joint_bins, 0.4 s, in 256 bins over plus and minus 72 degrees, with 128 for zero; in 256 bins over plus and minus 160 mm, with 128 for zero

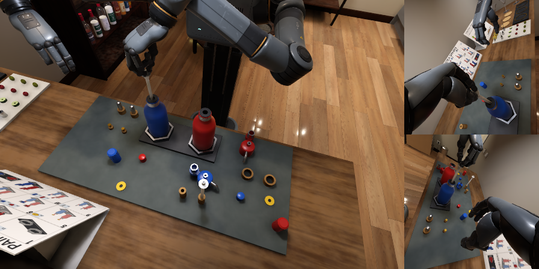R joints 32 81 -1 97 111 -90 -35, 532 -381 307, 0 0 -100, 51 86 0, 54, tips 17 11 124, 27 82 125, 6 82 125, -13 41 66. L joints 77 28 -46 110 62 -89 43, 508 -122 334, 2 -1 -100, -72 70 -2, 1, tips 17 -37 123, 24 -55 124, 6 -55 124, -13 -42 59. Torso joints 721. Base. Camera 910 147 704, -54 -13 -83, -28 96 4

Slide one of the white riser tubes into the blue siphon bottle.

128 128 128 128 128 128 128 145 128 128 128 128 128 128 128 128 128 128 128 128 115 129 118 134 115 137 129 0 128 128 128 128 128 128 128 128 128 128 128 128 128 128 128 128
